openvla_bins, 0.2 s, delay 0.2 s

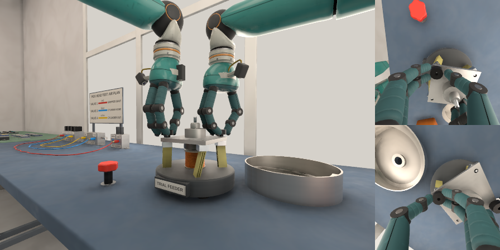R 80 9 394, 0 100 2, -91 1 -41, 16, tips 0 -16 145, 12 16 146, -12 17 146. L -44 7 370, 0 100 2, 46 -2 89, 26, tips 0 22 146, 12 -21 146, -12 -21 146. Base. Camera 143, 0 -100 -2

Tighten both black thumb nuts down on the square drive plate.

128 128 127 128 209 129 30 128 123 130 128 132 129 128 133 129 127 129 128 128 48 126 33 128 128 128 128 128 128 128 128 128 128 128 128
